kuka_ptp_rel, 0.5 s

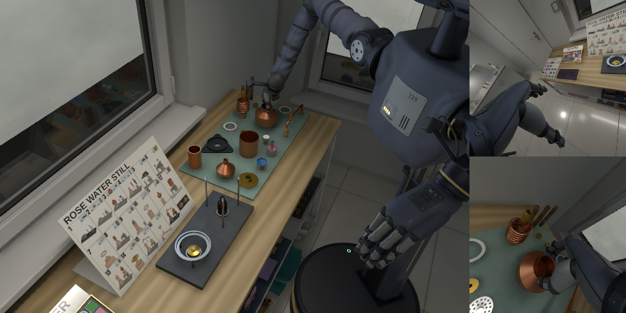R joints 0 97 -66 101 41 -53 153, 191 -651 102, 0 0 -100, -30 -95 0, 43, tips 15 17 124, 25 75 125, 7 75 125, -10 40 60, -21 39 55. L joints 50 78 -10 128 83 -100 40, 410 350 521, 0 0 -100, -100 0 0, 96, tips 15 12 123, 21 -106 124, 4 -106 125, -13 -107 122, -28 -104 102. Torso joints 799. Base. Camera 810 645 1077, -26 -70 -66, -94 33 2

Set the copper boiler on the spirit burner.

R: PTP_REL {A1 0.10, A2 1.50, A3 -0.02, A4 1.18, A5 0.68, A6 0.19, A7 -0.11}
R: GRIP(28.2)
R: SET_ring({ring_x -0.8, ring_y 1.6, ring_z -1.9})
R: SET_little({little_x -0.7, little_y 1.1, little_z -2.4})
